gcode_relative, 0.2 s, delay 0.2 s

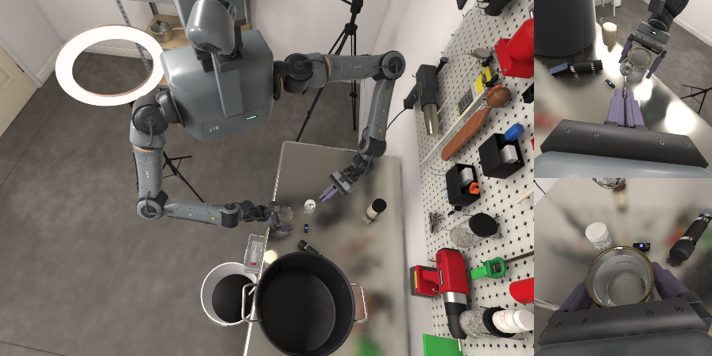R 334 114 44, 16 75 -64, 98 -21 0, 94. L 344 272 143, 14 -76 -63, -98 -18 0, 6. Base. Camera 746 -121 1251, -46 16 -87, 36 93 -1

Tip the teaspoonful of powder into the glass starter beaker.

T1 G91 G1 X-7.0 Y-28.8 Z9.7
T2 G91 G1 X4.5 Y-30.0 Z-0.2 A0.2 B0.0 C4.2 S0.0
